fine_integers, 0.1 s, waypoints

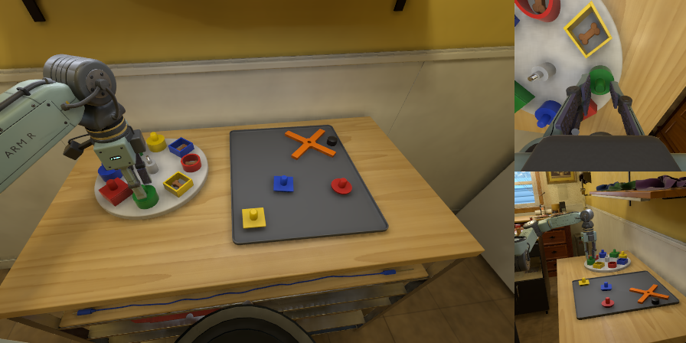R 618 215 945, 0 0 -100, -98 -22 0, 32. Base. Head -7 45. Camera 236 -10 1346, 70 -9 -71, -13 -99 0
61846,21458,94511,24531,-19614,-5,3231,0,0,0,-1262,7928

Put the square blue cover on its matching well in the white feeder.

61841,21350,95601,24548,-19633,-20,3223,-72,13,3,-1310,7897
